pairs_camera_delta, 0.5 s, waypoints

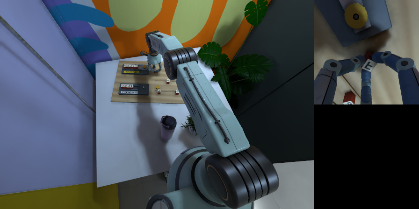R -17 -248 977, 1 45 89, 82 -51 25, 18, tips 0 -11 146, 18 9 146, -18 9 146. Base. Head -12 63. Camera 1545, 0 -45 -89

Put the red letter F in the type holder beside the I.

position x=-12 y=-11 z=-53 rotation rx=+0.4 ry=-6.7 rz=-12.7 grip=-16 thumb thumb_x=+0 thumb_y=+8 thumb_z=-4 index index_x=-15 index_y=-7 index_z=-7 middle middle_x=+15 middle_y=-6 middle_z=-7 | base forward=+0 left=+0 turn_left=+0.0
